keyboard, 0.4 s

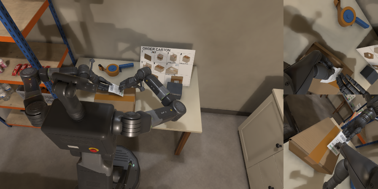R -67 1084 791, 10 98 14, -99 10 0, 96, tips 15 -36 106, 21 129 107, 4 130 108, -13 131 104, -31 125 83. L -224 1055 824, 91 41 -11, 36 -87 -33, 0, tips 15 -41 124, 21 -51 126, 4 -51 125, -12 -48 121, -28 -49 109. Base. Camera 2047, 0 82 57, 100 0 0

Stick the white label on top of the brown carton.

R> a3 f14 L> d1 f5
